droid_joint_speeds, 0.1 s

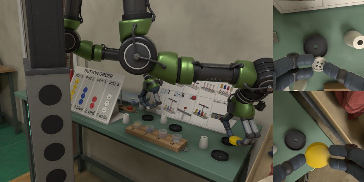R joints 33 -1 91 35 -103 70, 402 -364 93, -1 -4 -100, -17 -98 4, 33, tips 0 -27 130, 12 23 130, -12 23 130. L joints -19 -17 101 33 -65 115, 342 82 63, -2 6 -100, 26 -96 -7, 13, tips 0 15 128, 12 -15 130, -12 -14 130. Torso joints 845. Base. Camera -186 -779 429, 45 85 -27, 89 -46 3

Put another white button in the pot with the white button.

[0.00, 0.00, 0.00, 0.00, 0.00, 0.00, 0.86, 0.000, 0.000, 0.000, 0.000, 0.000, 0.000, 0.000, 0.000, 0.000, -0.86, 0.34, -0.30, -0.38, 0.38, 0.90, 1.00, 0.000, 0.000, 0.000, 0.000, 0.000, 0.000, 0.000, 0.000, 0.000, 0.000, 0.000, 0.000, 0.00]
